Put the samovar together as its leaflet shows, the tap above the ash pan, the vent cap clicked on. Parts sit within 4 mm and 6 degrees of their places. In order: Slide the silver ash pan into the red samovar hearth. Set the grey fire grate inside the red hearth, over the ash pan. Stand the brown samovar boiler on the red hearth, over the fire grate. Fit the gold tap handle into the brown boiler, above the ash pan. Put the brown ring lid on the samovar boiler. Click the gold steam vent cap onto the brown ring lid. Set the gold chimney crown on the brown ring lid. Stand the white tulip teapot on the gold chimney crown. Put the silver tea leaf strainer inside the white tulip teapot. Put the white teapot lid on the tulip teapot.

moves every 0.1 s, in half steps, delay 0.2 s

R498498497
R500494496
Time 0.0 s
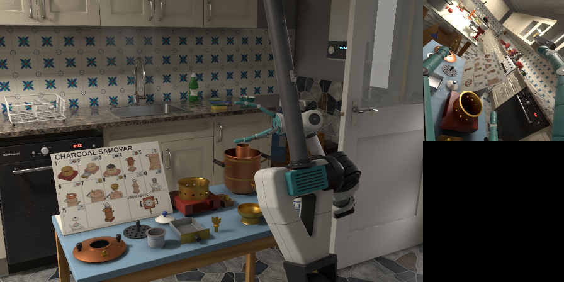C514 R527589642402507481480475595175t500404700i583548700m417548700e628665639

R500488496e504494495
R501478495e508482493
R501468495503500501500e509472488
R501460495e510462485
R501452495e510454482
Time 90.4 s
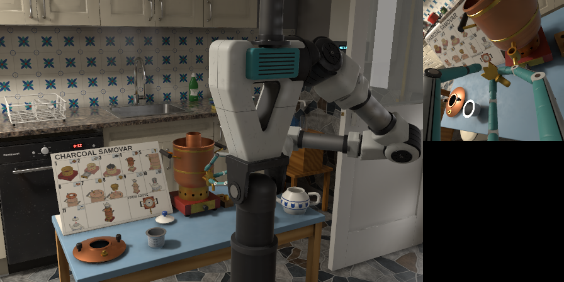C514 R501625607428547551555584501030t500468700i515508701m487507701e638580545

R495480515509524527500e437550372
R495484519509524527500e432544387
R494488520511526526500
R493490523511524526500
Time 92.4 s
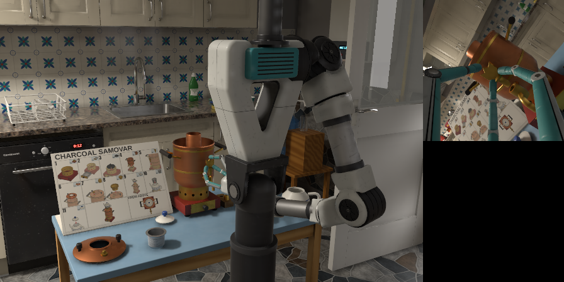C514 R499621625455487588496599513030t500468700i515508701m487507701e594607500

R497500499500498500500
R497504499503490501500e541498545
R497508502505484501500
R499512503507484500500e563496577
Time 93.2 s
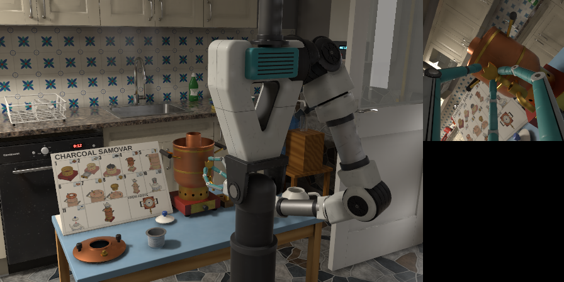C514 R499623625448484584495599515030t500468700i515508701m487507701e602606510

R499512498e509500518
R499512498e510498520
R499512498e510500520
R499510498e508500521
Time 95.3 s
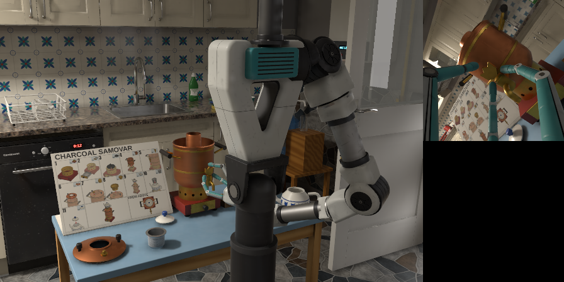C514 R498630625448484584495599516046t500460700i522512701m479510701e605606519

Rt500503500
Rt500504500
Rt500504500
Rt500505500
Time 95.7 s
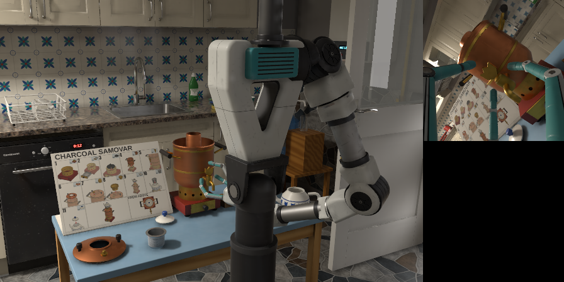C514 R498630625448484584495599516065t500457700i532518700m468518700e605606519

Rt500505500
R500498496t500503500
R511498479
R522500459
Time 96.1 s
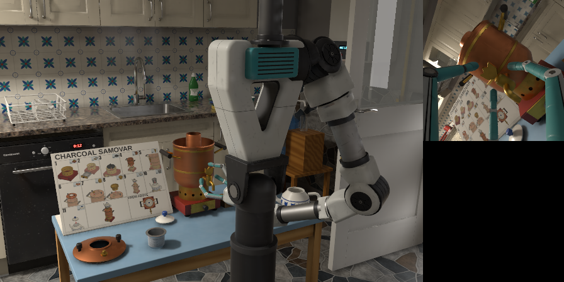C514 R498630625448484584495599516061t500462700i532518700m468518700e605606519

R533500443
R535498439
R526498454
hold
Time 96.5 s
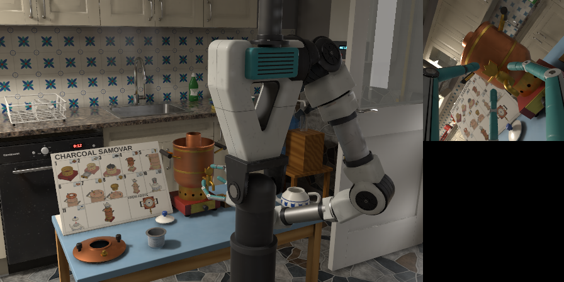C514 R501630620448484584495599515061t500463700i532518700m468518700e608604516

hold
R499500498
hold
R498498497500498500500t500498500i502501500m498501500
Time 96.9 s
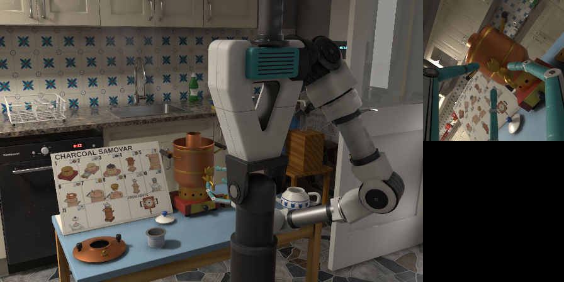C514 R505630614448484584495599516061t500463700i532518700m468518700e612602512

R488496484499492494500t500492500i507504500m493504500
R478492471496484486500t500487500i511507500m489507500
R468490454494476475500t500483500i514508500m486508500
R461486447494470471500t500483500i515509500m485509500
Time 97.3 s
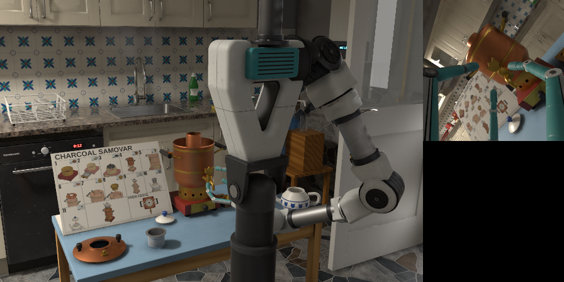C514 R505630614447484583495599515066t500461700i534520700m466519700e612602513

R458486441495466468500t500483500i516509500m484509500
R455486441496464467500t500483500i516509500m484509500
R456488443499462468500t500483500i515509500m485509500
R456488443499462468500t500483499i515509499m485509499
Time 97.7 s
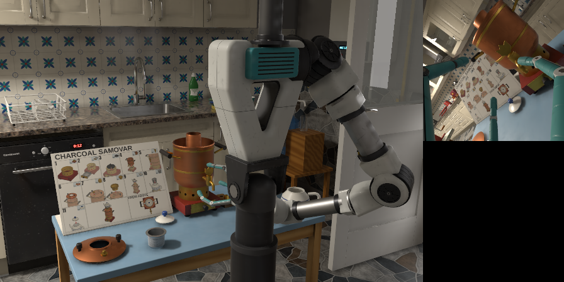C514 R498629605433496574508599512109t500439700i552530700m448530700e620597514

R455488445502462468500t500483499i515509499m485509499
R455486445502462468500t500483500i515508500m485509500
R454488446505462469500t500488500i511506500m489506500
R453488449506462471500
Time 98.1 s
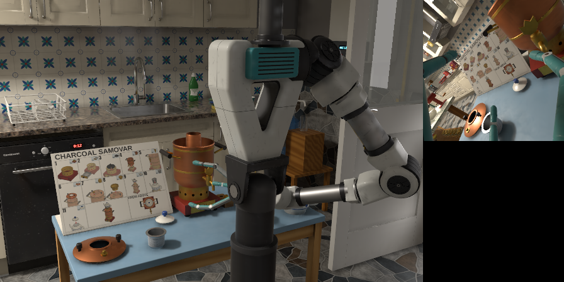C514 R490628594419511558524596515154t500416699i572542700m428542700e627593520

R451492450508462472500t500498500
R449492454508460472500e500498584
R447496455508460472500e491500594
R446496458511460472500e482502605
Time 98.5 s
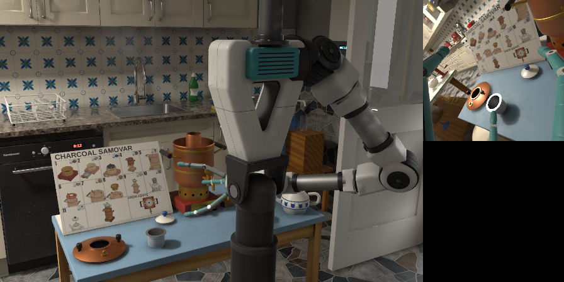C514 R481627584412524540536590525175t500404699i583548699m417548700e628592528

R443500460511460472500
R441502461512460474500
R441504464512460474500
R440504466515460475500
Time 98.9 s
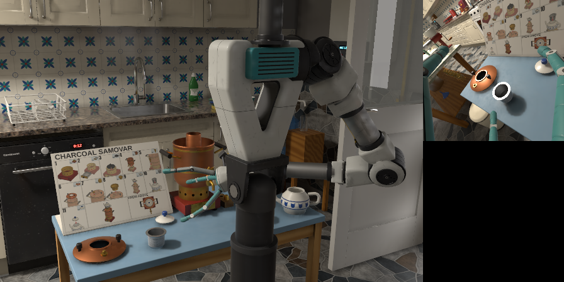C514 R472628576410537522543581540175t500403699i583548699m417548700e625594542

R439506469517462474500
R440506471519462474500
R440508473521464473500
R440508473524466474500
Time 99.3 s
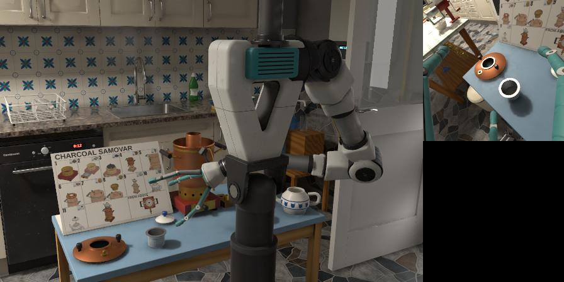C514 R462630569413549505543571556175t500403699i583548699m417548700e614597557

R442510477526468473500
R442510477527468475500
R444510480527468475500
R442512481526468473500
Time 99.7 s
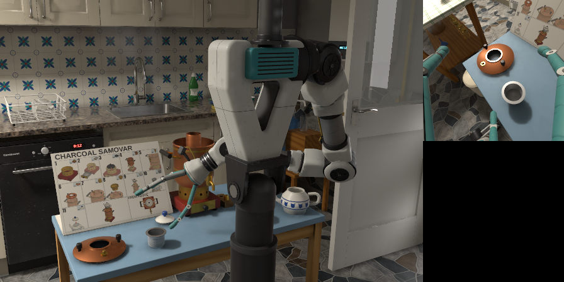C514 R453633564421562496540555573175t500403699i583548699m417548700e598600568

R444514485527470472500
R444514485527470472500
R446514484527470472500
R447514485526468473500
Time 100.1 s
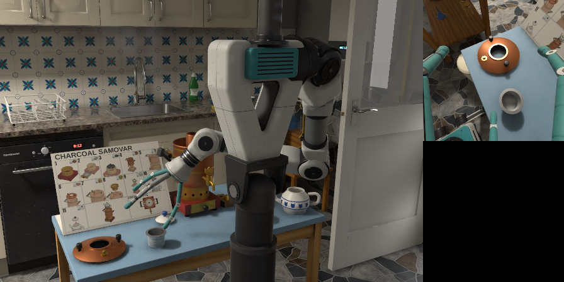C514 R444636561433574493532537587175t500403699i583548699m417548700e579601576

R447514485524468474500
R445516486523468472500
R445514486521466473500
R445516486520466471500e386466508
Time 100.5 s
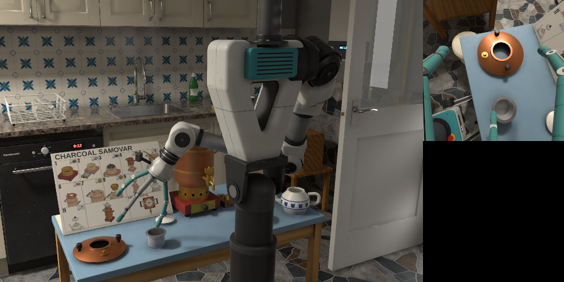C514 R436639559446584495519518596175t500403699i583548699m417548700e559598582

R447516485518464472500
R447518485518464472500
R447518485516464472500
R447520485514464473500
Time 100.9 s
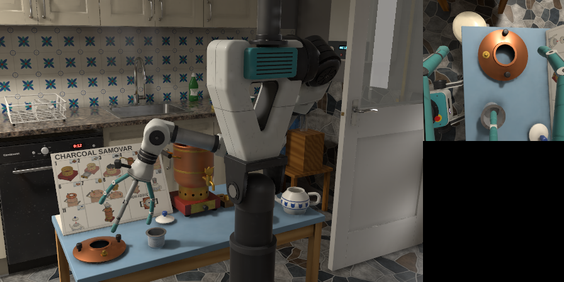C514 R427643557462592496501505600175t500403699i583548699m417548700e540592584

R447520485511464472500
R448522487511462472500
R448524487510462473500
R453528489508464474500
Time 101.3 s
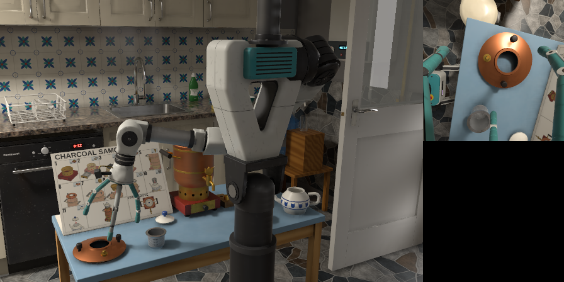C514 R419647555478598498480498598175t500403699i583548699m417548700e521584582

R466528490504468476500
R479524492505474481500
R488516496503484489500
hold
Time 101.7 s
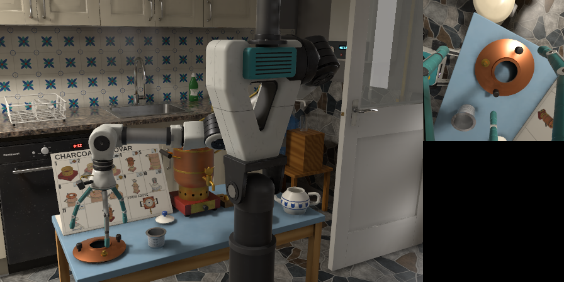C514 R412652554495600499459499591175t500403699i583548699m417548700e504576575

hold
R502498499
hold
Rt500501499
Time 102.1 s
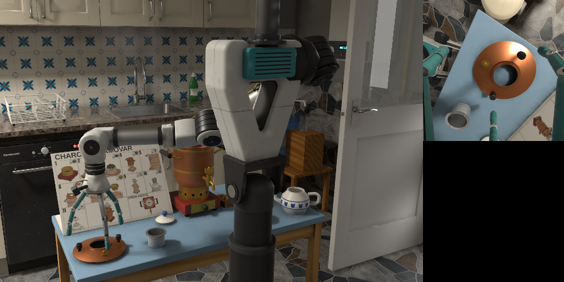C514 R411655553500600500452500588175t500403699i583548699m417548700e499573571

R502498499t500509502
Rt500513503
Rt500514503
Rt500511502
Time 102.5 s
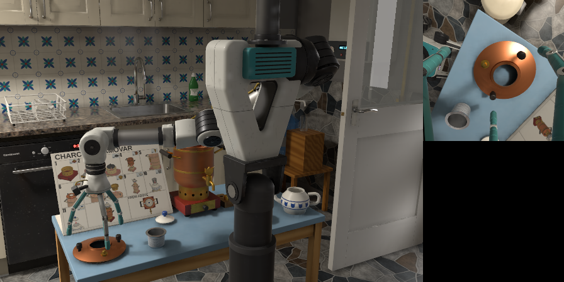C514 R411654554499600500452500588175t500409700i583548699m417548700e499573571

Rt500509501
Rt500508500
Rt500507500
Rt500507500
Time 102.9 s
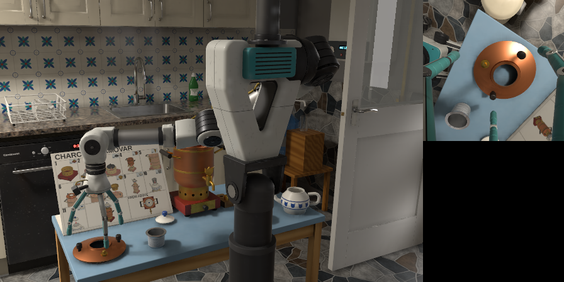C514 R411654554499600500452500588166t500424703i583548699m417548700e499573571

Rt500508500
Rt500507499
Rt500506499
Rt500506499
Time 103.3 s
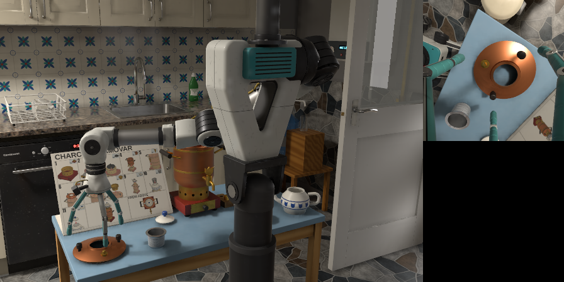C514 R411654554499600500452500588159t500434703i583548699m417548700e499573571

Rt500507499
R502502499t500507499
R504518502t500507498
R508540505500502500500e503518486
